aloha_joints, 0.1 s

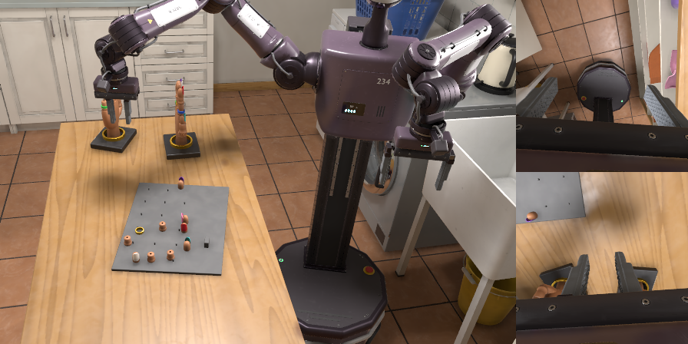R joints 6 134 -41 78 -68 49 64, 262 -686 1092, 0 0 -100, 9 -100 0, 32. L joints 143 0 -134 68 -77 64 144, 538 61 1184, 0 0 -100, 0 -100 0, 110. Torso joints 706. Base. Camera 1448 -215 1829, -81 -5 -59, -11 99 6
[2.493, -0.006, -2.342, 1.189, -1.347, 1.113, 2.507, 1.00, 0.102, 2.342, -0.717, 1.368, -1.189, 0.862, 1.121, 0.29, 0.706, 0.000, 0.000, 0.000]

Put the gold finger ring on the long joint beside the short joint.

[2.492, -0.006, -2.343, 1.188, -1.347, 1.114, 2.506, 1.00, 0.020, 2.290, -0.576, 1.394, -1.175, 0.803, 1.212, 0.29, 0.706, 0.000, 0.000, 0.000]
